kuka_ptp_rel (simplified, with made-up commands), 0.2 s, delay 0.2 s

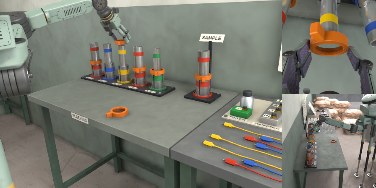R joints -63 109 81 83 94 67 -35, 903 209 235, 63 11 -77, -17 98 0, 69. Torso joints 618. Base. Camera -59 -757 412, 71 62 -34, 65 -76 -5

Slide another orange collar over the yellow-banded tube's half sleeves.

PTP_REL {A1 -0.21, A2 -0.51, A3 0.83, A4 1.03, A5 1.07, A6 -0.70, A7 -1.48}
GRIP(53.8)
